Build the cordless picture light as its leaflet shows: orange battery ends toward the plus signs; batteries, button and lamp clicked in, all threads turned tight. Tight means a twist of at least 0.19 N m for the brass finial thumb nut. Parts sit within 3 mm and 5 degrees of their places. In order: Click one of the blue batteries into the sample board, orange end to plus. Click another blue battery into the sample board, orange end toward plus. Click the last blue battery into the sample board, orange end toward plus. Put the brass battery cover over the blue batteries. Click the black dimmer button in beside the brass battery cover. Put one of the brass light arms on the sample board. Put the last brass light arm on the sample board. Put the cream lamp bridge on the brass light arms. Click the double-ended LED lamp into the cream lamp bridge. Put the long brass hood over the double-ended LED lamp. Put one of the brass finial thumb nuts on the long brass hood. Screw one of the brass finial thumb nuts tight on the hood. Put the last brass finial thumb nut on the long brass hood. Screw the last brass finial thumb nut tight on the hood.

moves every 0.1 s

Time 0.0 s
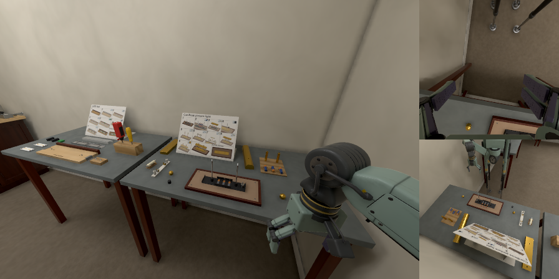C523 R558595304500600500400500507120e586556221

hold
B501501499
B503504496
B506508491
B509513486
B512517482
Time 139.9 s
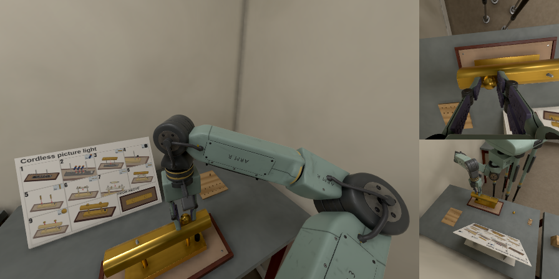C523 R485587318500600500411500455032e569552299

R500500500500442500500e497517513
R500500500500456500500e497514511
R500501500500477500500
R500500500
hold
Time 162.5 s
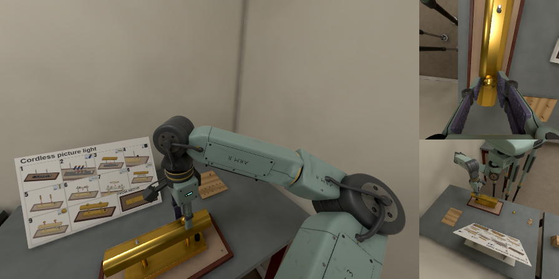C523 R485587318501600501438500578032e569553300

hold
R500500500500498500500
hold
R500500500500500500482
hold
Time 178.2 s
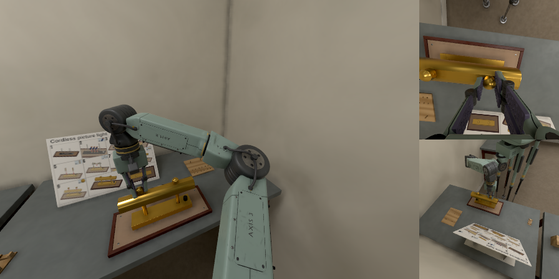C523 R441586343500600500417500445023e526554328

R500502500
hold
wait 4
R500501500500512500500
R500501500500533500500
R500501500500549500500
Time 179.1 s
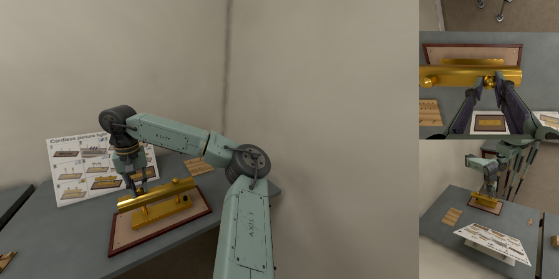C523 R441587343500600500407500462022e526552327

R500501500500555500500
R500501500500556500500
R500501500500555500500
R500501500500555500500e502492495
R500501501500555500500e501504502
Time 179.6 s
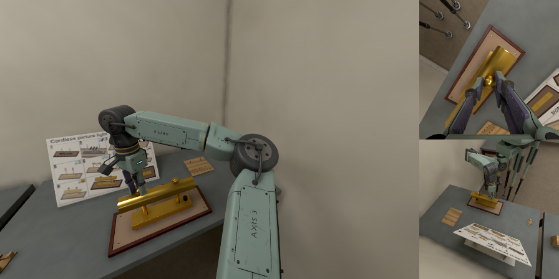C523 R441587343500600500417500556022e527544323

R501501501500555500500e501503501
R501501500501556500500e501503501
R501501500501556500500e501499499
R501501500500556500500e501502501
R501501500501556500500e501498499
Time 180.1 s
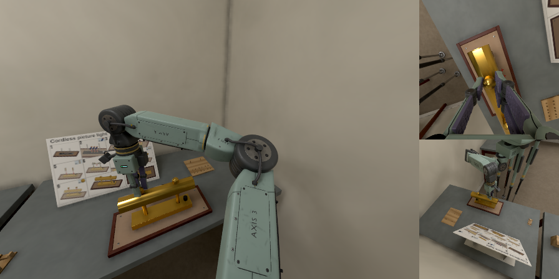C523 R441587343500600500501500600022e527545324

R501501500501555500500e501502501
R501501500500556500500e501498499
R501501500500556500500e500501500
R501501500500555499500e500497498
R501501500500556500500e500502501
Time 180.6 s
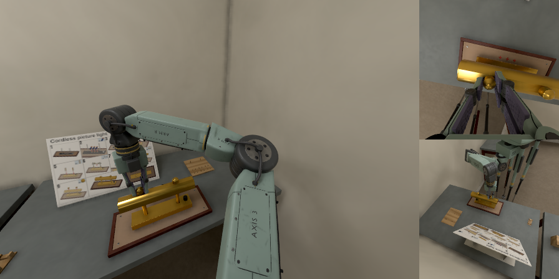C523 R441586343500600500584500554022e527544323

R501501500500556500500e501499499
R501501500500555499500e500502501
R501501499500556499500e500500500
R501501499500555500500e500504502
R501501499500554500500e500500500
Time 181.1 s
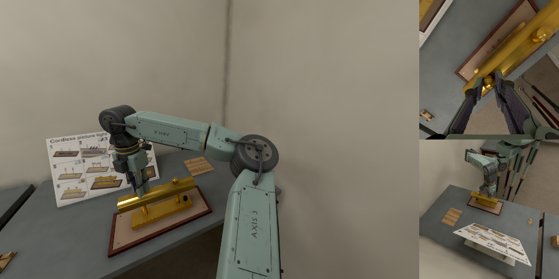C523 R441587343500600500591500460022e527545324

R501501499500555500500e500503502
R501501499500555500500
R501501499500555500500e501488493
R500501499500543500500
R500501499500522500500
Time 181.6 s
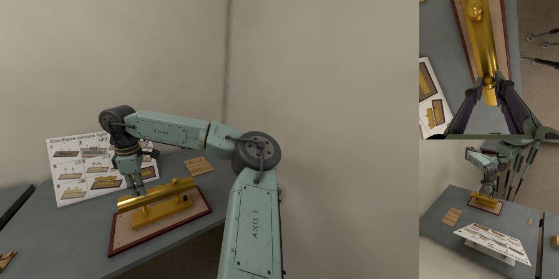C523 R441587343500600501523500403022e528541322

R500501499500507500500
hold
hold
R500500500
R500500500500500500490
hold
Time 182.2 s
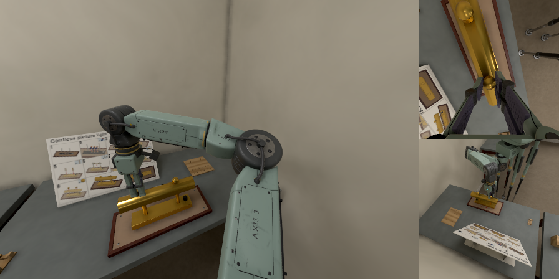C523 R441587343500600501516501401022e528540321

hold
R500500500500499500510
R500500500500499500509
R500500500500500500500
hold
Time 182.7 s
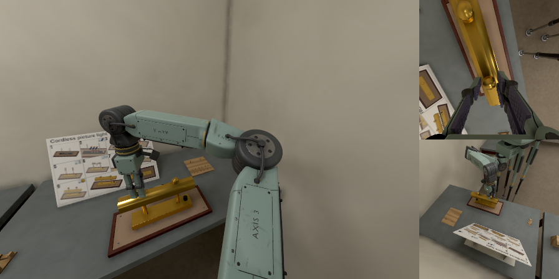C523 R441587343500600500516500401032e528540321

R500500500500491500500
R500500500500470500500
R500501500500452500500
R500501500500444500500
R500500500500442499500e496523512
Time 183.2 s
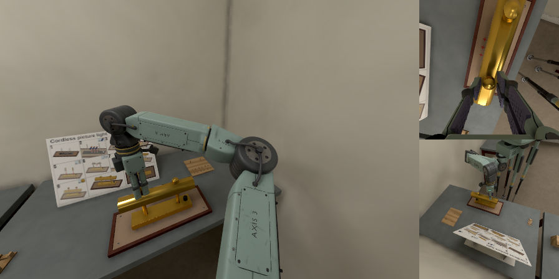C523 R441587343500600500574500433032e528546324

R500500500500443499500
R499501500500443499500
R500500500500443500500e498506503
R500500500500443500500
R500500500500443500500e500500500
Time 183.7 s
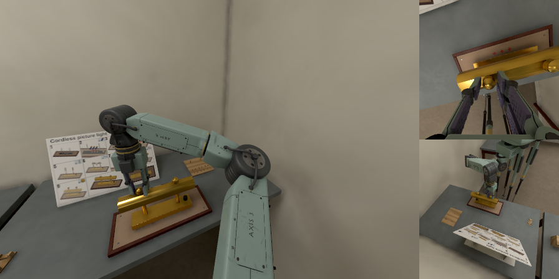C523 R441586343500600501596500528031e526553328

R500501500500443499500e500499500
R500500500500442499500e500496499
R500499500500442500500e500499500
R500500500499443500500e500503501
R500500500499443500500e500500500
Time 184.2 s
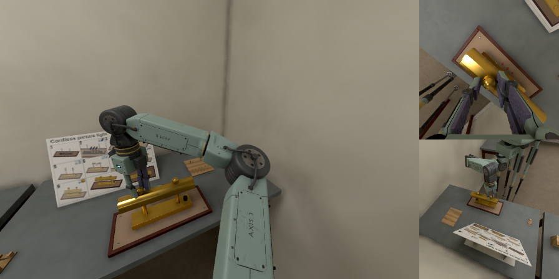C523 R441587343500600500525500597031e526553328

R500500500500443500500e500501500
R500500500500444500500e501496498
R500500500500443500500
R500500500500442500500e500499500
R500501500500443500500e500502501
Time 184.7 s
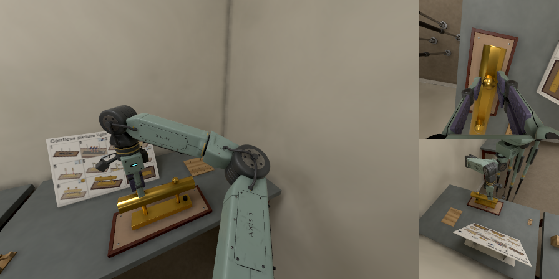C523 R441587343500600500431500572031e526554328

R500500500500443500500e501496498
R500500500500443500500
R500500500500443500500e500500500
R500500500500442500500e500499500
R500500500500442499500e500495498
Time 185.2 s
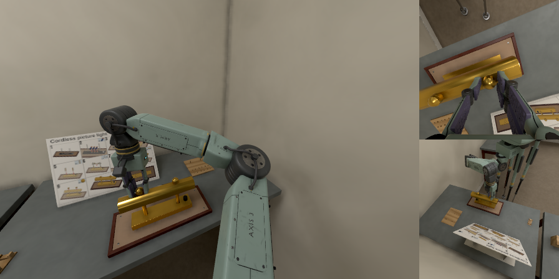C523 R441587343500600500402500479031e526553328

R500500500500443499500e500498499
R500500500500443500500
R500500500500443500500e498511505
R500500500500451500500e500500500
R500500500500471500500
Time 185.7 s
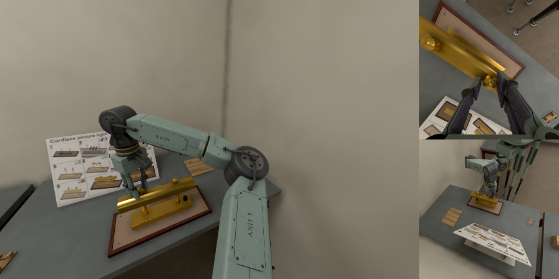C523 R441587343500600500458500409032e525555328

hold
hold
R500500500500500500482
hold
hold
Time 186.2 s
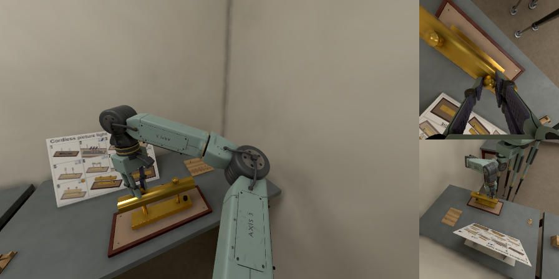C523 R441587343500600500461500408024e526554328

hold
hold
hold
R500500500500502500500
R500500500500519500500
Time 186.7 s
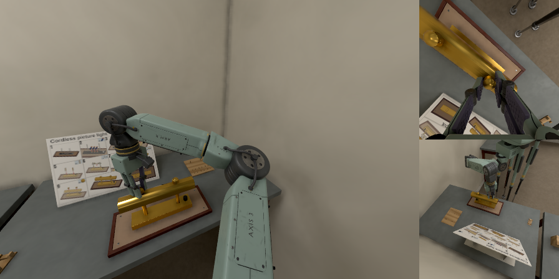C523 R441587343500600501459500409023e526554328

R500500500500540500500
R500500500500554500500
R500500500500557500500e504478489
R500500500500557500500
R500500500500558500500e501491495
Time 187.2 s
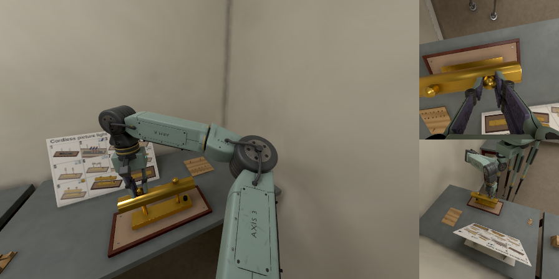C523 R441587343501600500402501481023e527545324

R500500501500558500500
R500500501500558501500e500502501
R500500501501558500500e501503502
R500500501501557500500e500504502
R500500501501558500500e501499499
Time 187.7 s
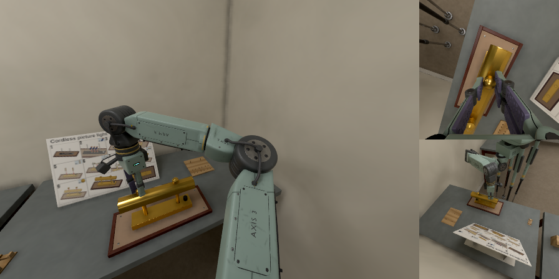C523 R441587343500600500432501573023e527545324

R500500501501558500500e501500499
R500500501501558500500e501498499
R500500501501558500500e501500500
R501500501501557500500e501503501
R501500501501557500500e501499499
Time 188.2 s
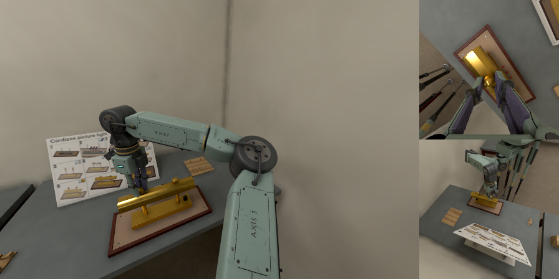C523 R441587343500600499527501596023e527545324

R501500501501558500500e501500500
R501500501501558500500e501496498
R501500501501558499500e500500500
R501501500501558499500e500496498
R501500500501557499500e500500500
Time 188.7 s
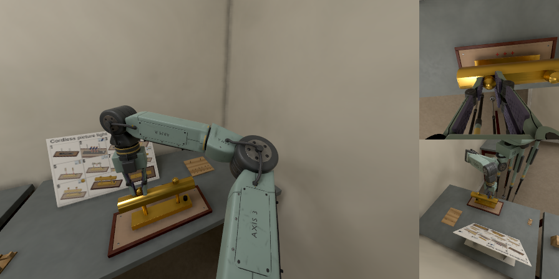C523 R441587343499600500597501526023e527545324

R501500500501557499500e499498499
R501500500500557499500e499502501
R501500500500557499500e499497499
R501500500500557499500e499500500
R501500500500558500500
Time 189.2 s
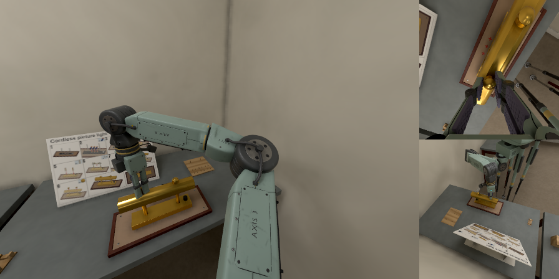C523 R441587343500600501573501432023e528545324

R501500500500558500500e500493496
R500500500500556500500e499496499
R500500500500539500500
R500500500500518500500
hold
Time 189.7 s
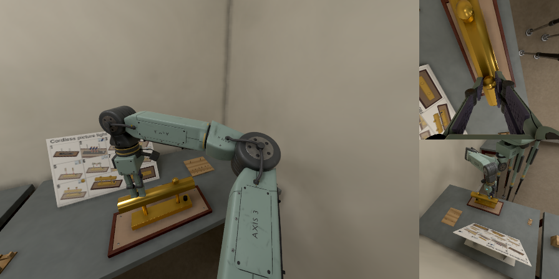C523 R441587343500600501516501401023e528542322

hold
R500500500500500500510
R500500500500500500509
hold
hold
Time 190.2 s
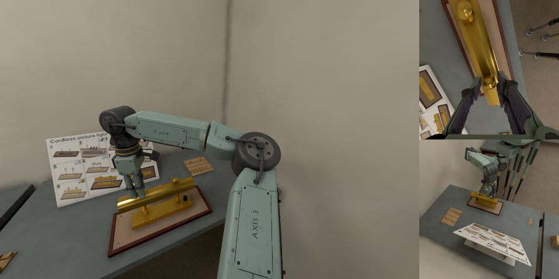C523 R441587343500600501516501401032e528542322

R500500500500498500500
R500500500500481500500
R500500500500460500500e498518510
R500501500500446499500
R500501500500443499500
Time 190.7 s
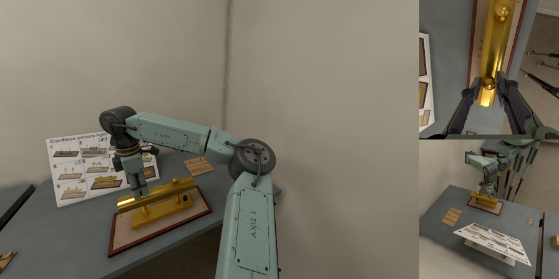C523 R441587343500600501567500425032e527548325

R499500499500442500500
R500500500499442500500
R500500500500443499500e498506503
R500500500500443500500
R500500499500443500500e501496498
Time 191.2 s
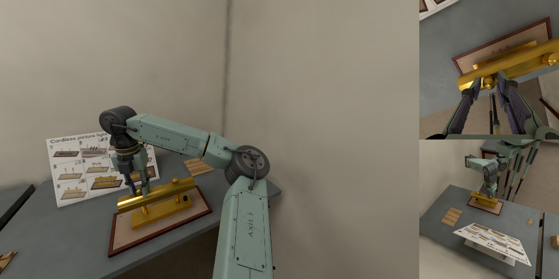C523 R441587343500600500598500519032e526554328

R500500500500443500500
R500500500500443500500e500495498
R500500500500442500500
R500500500500442500500e500498499
R500500500500442500500e499502501
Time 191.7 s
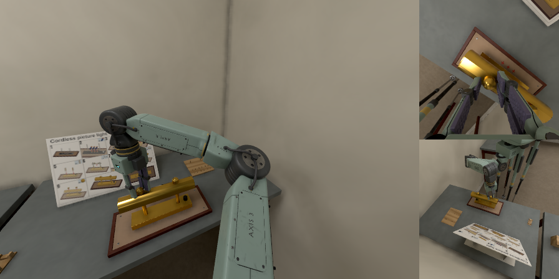C523 R441587343500600500536500593032e526554328

R500500500500443499500e500495498
R500500500500442500500e500499500
R500500500500443500500e500500500
R500500500500443500500e500501500
R500500500500443500500e500500500
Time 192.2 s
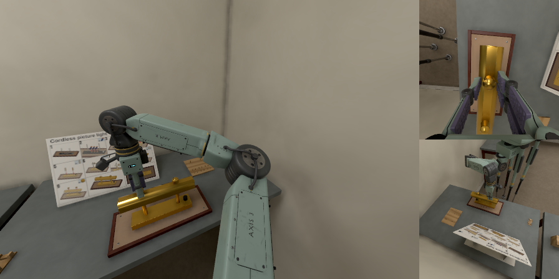C523 R441587343500600500439500579032e526553328

R500500500500442500500e500497499
R500500500500442500500
R500500500500442499500e500500500
R500500501500442499500e499501501
R500500500500443500500e501495498
